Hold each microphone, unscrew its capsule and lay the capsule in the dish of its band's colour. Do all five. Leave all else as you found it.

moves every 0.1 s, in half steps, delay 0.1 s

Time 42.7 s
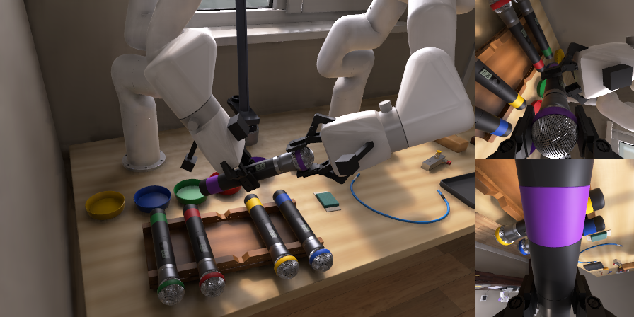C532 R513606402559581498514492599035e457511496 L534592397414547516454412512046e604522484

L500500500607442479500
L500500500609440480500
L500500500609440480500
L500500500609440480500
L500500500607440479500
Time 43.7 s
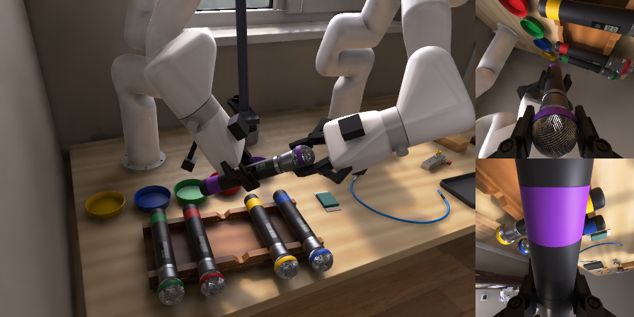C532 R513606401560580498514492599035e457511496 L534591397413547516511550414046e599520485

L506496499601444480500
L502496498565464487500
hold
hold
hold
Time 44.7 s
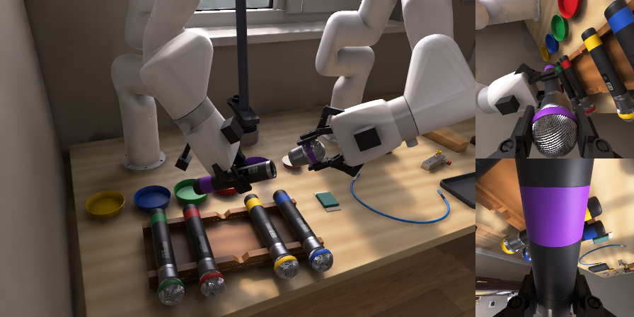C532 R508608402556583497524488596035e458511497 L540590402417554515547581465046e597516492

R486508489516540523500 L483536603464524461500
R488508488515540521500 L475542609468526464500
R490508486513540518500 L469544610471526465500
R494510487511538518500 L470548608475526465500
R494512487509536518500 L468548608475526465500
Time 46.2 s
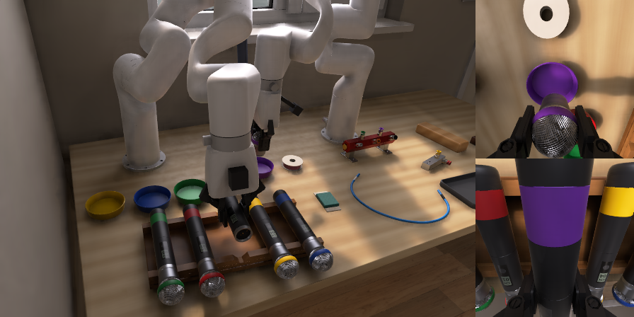C532 R504626393507599488596497529035e485526497 L521623470497600499527500404046e587507534

hold
hold
R502512500 L500512500
R502526500 L500526502
R502540502 L504544503
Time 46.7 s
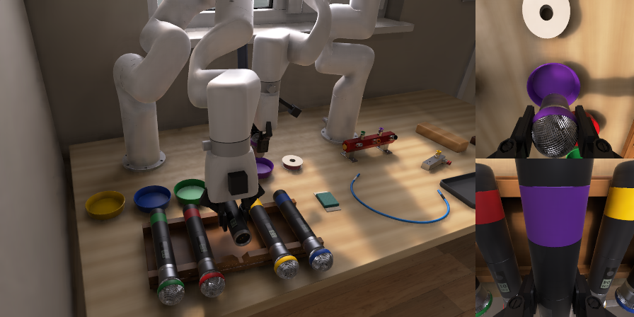C532 R504629393507599488596497529035e485526497 L521625470498600499526499403046e586507533

R500544500500500502500 L500546502
R500542500 L502546502
R502532500 L500536502
R500520500 L500524500
R500512500 L500516500
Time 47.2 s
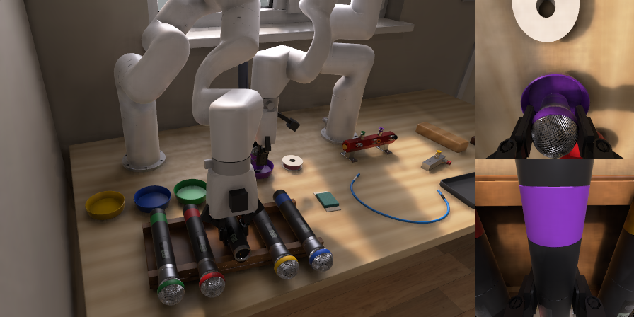C532 R504638393506599488596498529035e489529493 L521636471498600499525499403046e585507521

R500504500 L500508500
hold
hold
R500500500 L500500500
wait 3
R500500500500500500523 L500500500500500500526
hold
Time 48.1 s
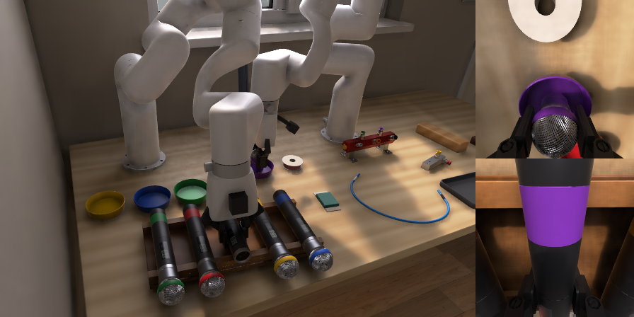C532 R504639393506599488596498529035e490529492 L521637471498600499526499403046e584507519

hold
hold
hold
hold
hold
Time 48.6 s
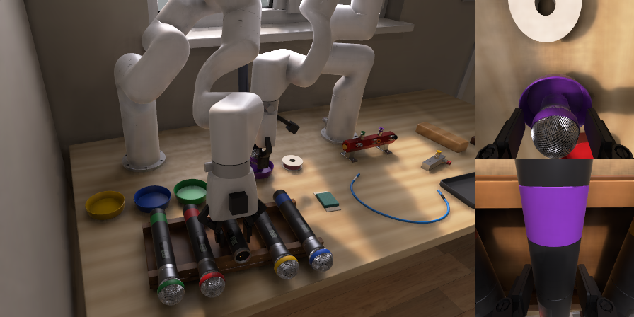C532 R504639393506599488596498529055e490529492 L521637471498600499526499403072e584507519

hold
L500498500
R498486500 L502478498
R496466499 L505450497
R490440496 L509414485499502504500
R483430493502500500500 L513388474501506508500
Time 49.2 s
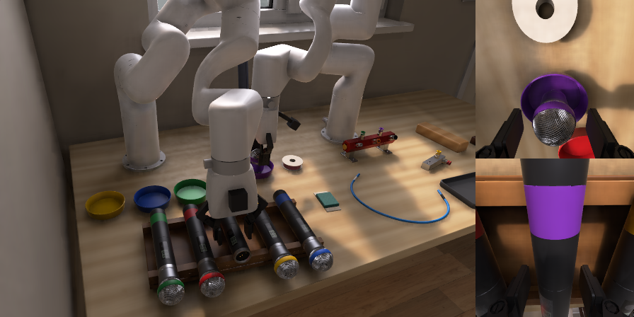C532 R504636393506599488596498529058e489528493 L522632471498600498526499403072e585507525

R476432488504500501500 L515382458500516524500
R470446487 L521392449502526539500
R467464488506500501500 L529412436500532547500
R464476486 L529420424496532550500
R464486484506500503500 L535432413493530552500
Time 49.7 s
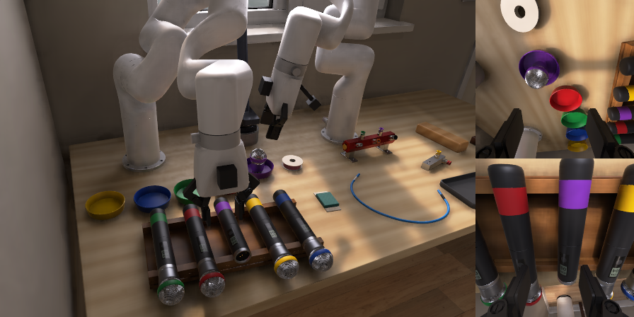C532 R498622391506599490596497529058e484524496 L526606460474597500509502400072e592508545

R464496486 L538440409491530551500
R468504486506500503500 L543448402487528551500
R472510487 L543452400483526550500
R479514490504500501500 L546458396484522548500
R483518495504500501500 L544460396484520544500
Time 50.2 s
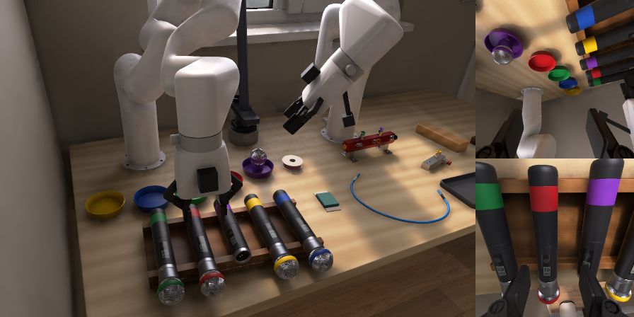C532 R489621387504600494596498529058e483523490 L536591437436576503484491402072e595506532

R488516496 L539470413488514533500
R496512497 L528480440493506517500
R498508500 L514490468
L504496487500500502500
hold
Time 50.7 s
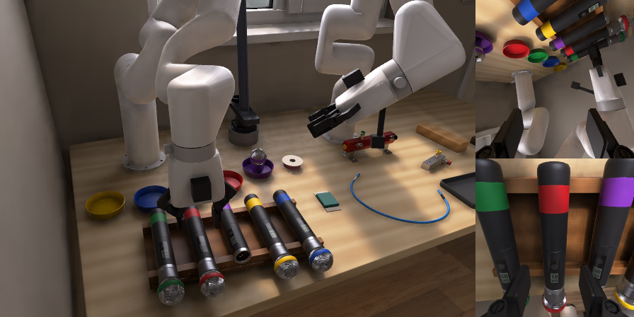C532 R487624386504600496596497529058e484523487 L544584418420560504478477405072e594507515

L500500500
hold
R502506498
R502524498
R502546500
R502562502502498502500
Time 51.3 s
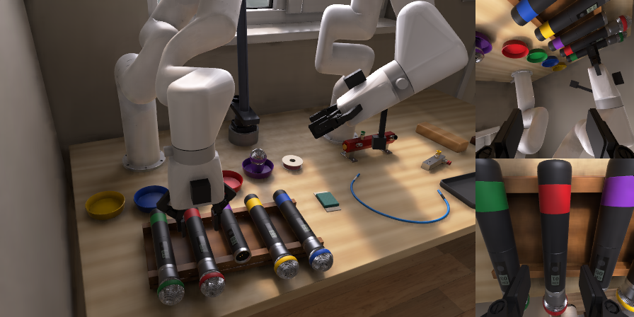C532 R487626386504600496596498529058e484523486 L544584418420560504478477405072e594507514

R502562500
R502546500500500500500
R498528500
R500512500
R500504500
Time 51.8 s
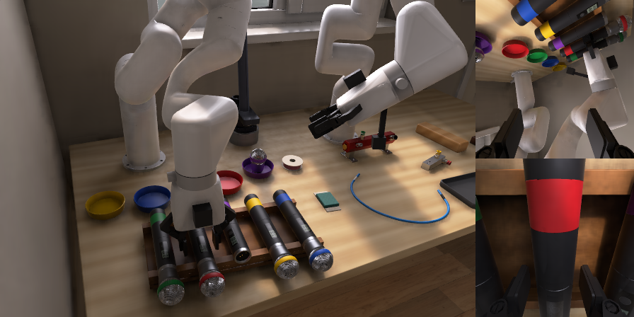C532 R487639386503600497596498529058e489526480 L544584418420560504478477405072e594507514

R500500500
hold
hold
hold
R500500500500500500460
R500500500500500500460
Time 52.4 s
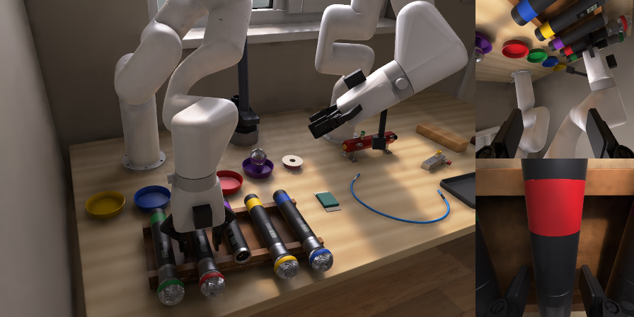C532 R487640386503600496596498529058e489527480 L544584418420560504478477405072e594507514

R500500500500500500460
R500500500500500500460
R500500500500500500460
R500500500500500500464
hold
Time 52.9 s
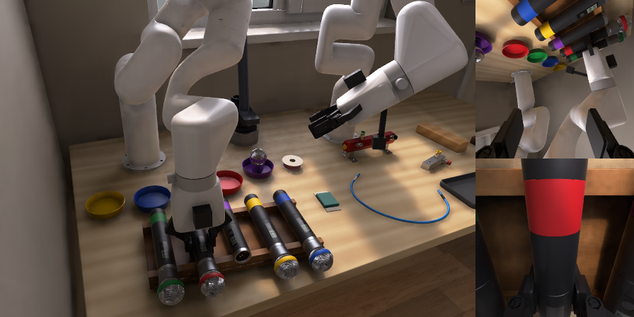C532 R487640386503600496596498529035e489527480 L544584418420560504478477405072e594507514

hold
R500492500 L500500500494506501500
R500472500 L500500500477518502500
R502446500 L500500500455532503500
R505422505 L498498500433550503500
